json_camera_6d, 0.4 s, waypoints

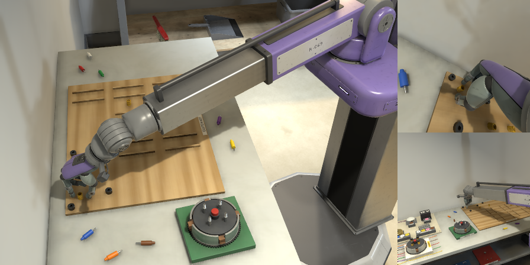R -310 160 1259, -1 75 66, -100 -6 5, 12, tips 15 26 122, 15 69 123, 6 36 86, -8 31 78, -18 32 70. Base. Camera 1847, 0 -74 -67
{"arm": {"position": [-0.310, 0.160, 1.259], "rotation": [-0.077, 0.662, -0.745, -0.997, -0.057, 0.053], "gripper": 0.012, "thumb": [0.015, 0.026, 0.122], "index": [0.015, 0.069, 0.123], "middle": [0.006, 0.036, 0.086], "ring": [-0.008, 0.031, 0.078], "little": [-0.018, 0.032, 0.070]}, "base": [0.000, 0.000, 0.000]}

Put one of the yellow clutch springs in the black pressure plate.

{"arm": {"position": [-0.310, 0.160, 1.259], "rotation": [-0.077, 0.662, -0.745, -0.997, -0.057, 0.052], "gripper": 0.004, "thumb": [0.015, 0.030, 0.122], "index": [0.015, 0.063, 0.122], "middle": [0.006, 0.036, 0.087], "ring": [-0.008, 0.031, 0.077], "little": [-0.018, 0.032, 0.070]}, "base": [0.000, 0.000, 0.000]}
